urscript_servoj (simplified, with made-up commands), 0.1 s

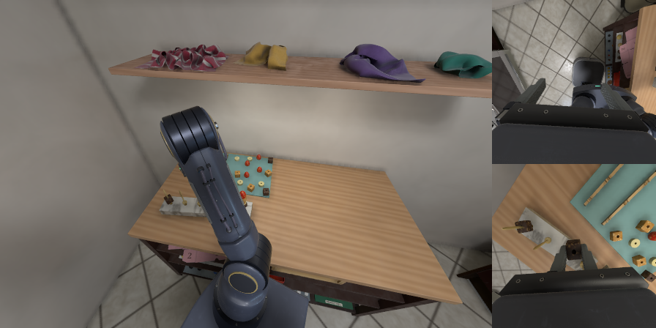R joints -10 30 -51 96 11 43 -15, 456 -448 987, 16 -8 -98, -44 -90 0, 27. L joints -12 3 6 78 -20 105 13, 370 246 1284, 0 0 -100, 0 -100 0, 110. Torso joints 558. Base. Head -64 43. Camera 8 -75 1576, 32 -65 -69, -90 -44 0
right: servoj([-0.1791, 0.5157, -0.8948, 1.6708, 0.1965, 0.7497, -0.2663])
right: rq_move(191)
left: servoj([-0.2066, 0.0458, 0.0969, 1.3546, -0.3505, 1.8348, 0.2275])
left: rq_move(0)
set_torso([0.558])
set_base([0.000, 0.000, 0.0000])
set_head([-1.1190, 0.7564])

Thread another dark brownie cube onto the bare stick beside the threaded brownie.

right: servoj([-0.3192, 0.5268, -0.9086, 1.6634, 0.1541, 0.7902, -0.1574])
right: rq_move(195)
left: servoj([-0.2065, 0.0458, 0.0968, 1.3533, -0.3498, 1.8356, 0.2269])
